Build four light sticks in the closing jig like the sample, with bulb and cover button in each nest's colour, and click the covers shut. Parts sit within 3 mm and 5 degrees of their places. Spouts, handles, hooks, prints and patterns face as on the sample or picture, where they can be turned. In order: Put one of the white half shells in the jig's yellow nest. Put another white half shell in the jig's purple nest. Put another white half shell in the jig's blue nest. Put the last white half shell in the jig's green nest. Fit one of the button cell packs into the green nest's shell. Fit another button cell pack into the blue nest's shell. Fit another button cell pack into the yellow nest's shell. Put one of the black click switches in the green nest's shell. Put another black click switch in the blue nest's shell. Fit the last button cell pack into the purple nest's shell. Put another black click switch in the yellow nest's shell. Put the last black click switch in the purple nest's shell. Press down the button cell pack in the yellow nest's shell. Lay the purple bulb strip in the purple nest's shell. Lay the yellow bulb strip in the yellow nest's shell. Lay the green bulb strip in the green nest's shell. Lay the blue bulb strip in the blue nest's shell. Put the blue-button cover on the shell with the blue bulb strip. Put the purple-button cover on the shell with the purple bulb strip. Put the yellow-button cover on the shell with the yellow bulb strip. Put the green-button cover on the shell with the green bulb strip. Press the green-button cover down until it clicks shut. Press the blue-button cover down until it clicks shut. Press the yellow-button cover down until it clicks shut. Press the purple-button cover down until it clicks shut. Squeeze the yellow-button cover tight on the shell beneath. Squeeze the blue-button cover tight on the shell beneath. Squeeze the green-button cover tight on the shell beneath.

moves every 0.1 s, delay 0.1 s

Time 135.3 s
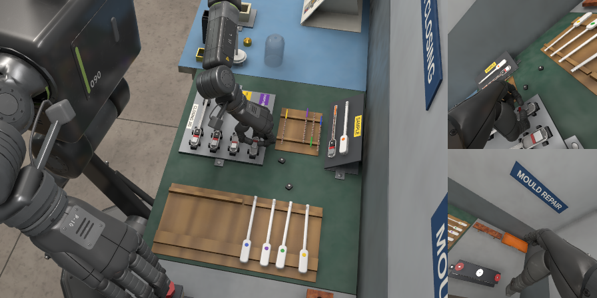C553 R469653320500600500593500464096t515488623i521606624m504606625r487607622l472604602e372627318 L522769457500600500402500519003t518467606i519442608m506455564r490459558l479459552e502696537

L500500500
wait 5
L501500501
hold
hold
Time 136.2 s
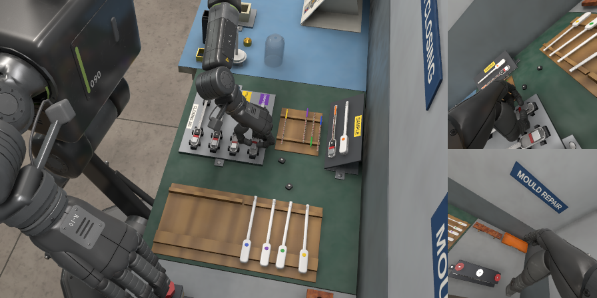C553 R469653320500600500593500464096t515488623i521606624m504606625r487607622l472604602e372627318 L522770456500600500402500518003t518467606i519442608m506455564r490459558l479459552e502697537

hold
L501502500500499500500
L501503500
L501504500
L501504501
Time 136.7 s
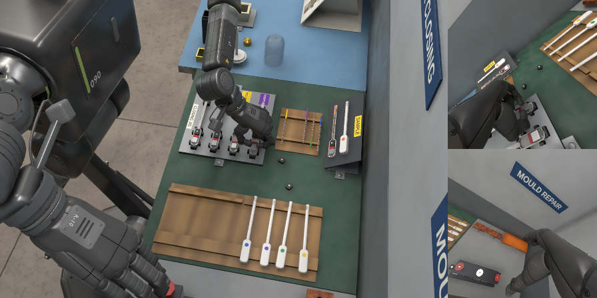C553 R469653320500600500593500464096t515488623i521606624m504606625r487607622l472604602e372627318 L522771456500600500402500518003t518467606i519442608m506455564r490459558l479459552e502697536

L501504500
L501503500t500498499i500504498r499499500
Lt500499499i500501499r500499500
L500501500t500501500i500499500r500501500
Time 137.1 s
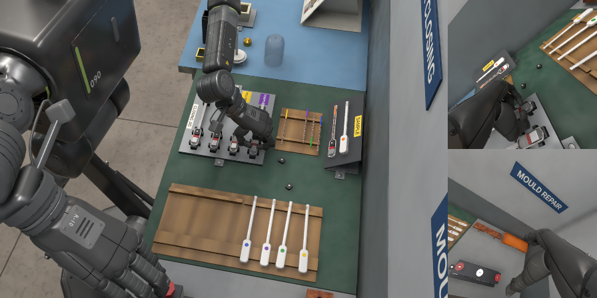C553 R469653320500600500593500464096t515488623i521606624m504606625r487607622l472604602e372627318 L522772456500600500402500518003t518467607i518442608m506455564r490458558l479459552e502698536

Lt500502500i500498500r500501500
Lt500503500i500498500
Lt500504500i500494500m500500502r500500502l500501501
Lt500502500i499495500m500501505r500501504l500501504
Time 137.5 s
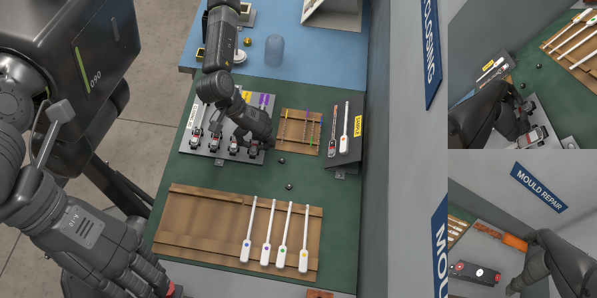C553 R469653320500600500593500464096t515488623i521606624m504606625r487607622l472604602e372627318 L522772456500600500402500518007t518469606i518440608m506455564r490459558l479459552e502698536

Lm500500506l500501503
Lm500500506r500502503
Lm500500505r500500502l500500502
Li500500499m500500502r500500502
